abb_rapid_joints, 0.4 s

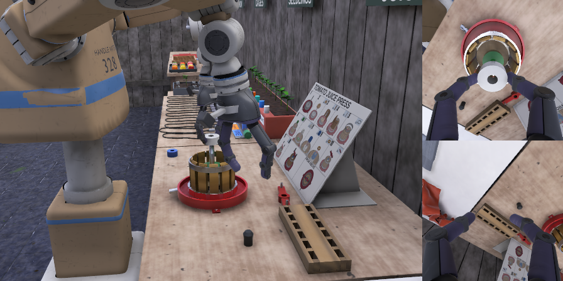R joints 118 52 -115 124 -73 2 33, 375 -321 256, 21 2 -98, -59 80 -11, 56, tips 0 -37 146, 0 36 146. L joints 104 7 -111 104 -68 8 52, 339 101 186, 0 0 -100, 71 71 0, 39, tips 0 28 146, 0 -28 146. Torso joints 592. Base. Camera 252 -998 533, 7 95 -31, 100 -9 -2
T_ROB_R: MoveAbsJ [118.2,52.2,-114.8,123.9,-73.4,1.7,32.7], vmax, fine, tool0;
T_ROB_R: g_MoveTo 56.2;
T_ROB_R: Set_thumb [0.0,-36.6,145.8];
T_ROB_R: Set_index [0.0,36.2,146.4];
T_ROB_L: MoveAbsJ [103.6,7.1,-111.1,104.5,-68.0,7.9,51.5], vmax, fine, tool0;
T_ROB_L: g_MoveTo 39.5;
T_ROB_L: Set_thumb [0.0,28.1,145.5];
T_ROB_L: Set_index [0.0,-28.0,146.2];
Set_torso [591.8];
Set_base [0.0,0.0,0.0];

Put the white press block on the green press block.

T_ROB_R: g_MoveTo 56.7;
T_ROB_L: MoveAbsJ [102.7,7.0,-111.6,104.1,-67.6,7.0,51.2], vmax, fine, tool0;
T_ROB_L: g_MoveTo 24.5;
T_ROB_L: Set_thumb [0.0,15.4,141.8];
T_ROB_L: Set_index [0.0,-8.8,140.4];
